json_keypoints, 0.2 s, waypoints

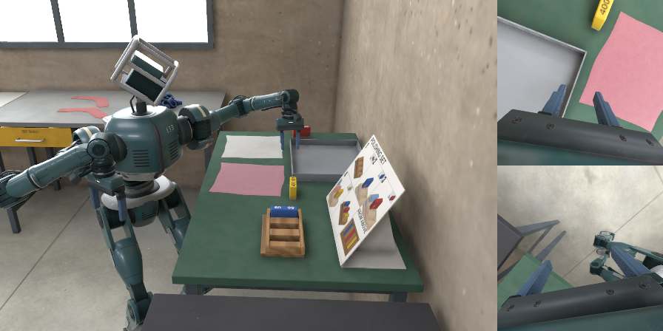R 347 -268 155, 0 -1 -100, -95 -31 0, 110. L 238 550 117, 18 -10 -98, -54 -84 -1, 52. Base. Camera 1506 -613 830, -73 54 -42, 60 80 -1
{"right": {"points": [346.6, -266.2, 275.5, 408.4, -247.6, 155.2, 284.9, -288.2, 155.8]}, "left": {"points": [216.5, 561.9, 235.0, 218.2, 519.8, 117.0, 257.0, 580.1, 117.9]}, "base": [0.0, 0.0, 0.000]}

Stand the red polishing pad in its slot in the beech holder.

{"right": {"points": [346.5, -266.4, 275.9, 408.3, -247.7, 155.6, 284.8, -288.4, 156.1]}, "left": {"points": [171.5, 597.8, 234.2, 185.1, 556.0, 117.0, 210.0, 623.3, 117.8]}, "base": [-0.1, 0.1, 0.000]}
